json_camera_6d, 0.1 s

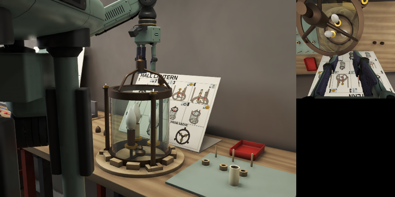R -3 -109 978, 0 98 18, -75 -12 65, 41. Base. Camera 367, 0 -98 -18
{"arm": {"position": [-0.003, -0.109, 0.978], "rotation": [-0.657, 0.134, -0.742, -0.754, -0.121, 0.645], "gripper": 0.041}, "base": [0.000, 0.000, 0.000]}

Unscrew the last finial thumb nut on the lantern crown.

{"arm": {"position": [0.037, -0.110, 0.969], "rotation": [-0.866, 0.088, -0.491, -0.499, -0.157, 0.852], "gripper": 0.041}, "base": [0.000, 0.000, 0.000]}
